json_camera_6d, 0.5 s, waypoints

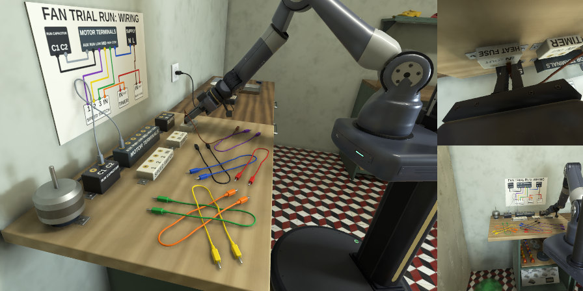R -118 -106 961, -79 58 20, 10 45 -89, 10. Base. Camera 388, 6 -89 -44
{"arm": {"position": [-0.118, -0.106, 0.961], "rotation": [0.605, 0.680, 0.414, 0.105, 0.448, -0.888], "gripper": 0.010}, "base": [0.000, 0.000, 0.000]}

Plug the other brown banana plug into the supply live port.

{"arm": {"position": [-0.118, -0.106, 0.961], "rotation": [0.611, 0.674, 0.416, 0.114, 0.446, -0.888], "gripper": 0.025}, "base": [0.000, 0.000, 0.000]}
